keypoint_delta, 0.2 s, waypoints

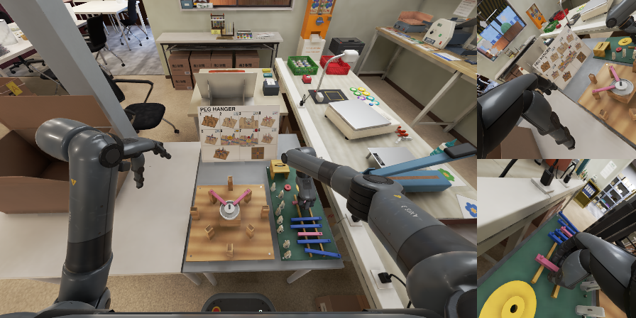R 296 734 391, 0 100 0, 9 0 -100, 19, tips 17 29 124, 25 64 124, 6 65 125, -13 40 67. L -254 417 330, -1 100 -1, -33 -1 -94, 96, tips 17 13 122, 29 -106 123, 6 -107 125, -18 -107 121. Base. Head 0 49. Camera 759, 0 75 66, 100 0 0

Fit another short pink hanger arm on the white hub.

R500500500501500492499500509t500505500i500496500m500495500r500500500 L500500500 B500500500
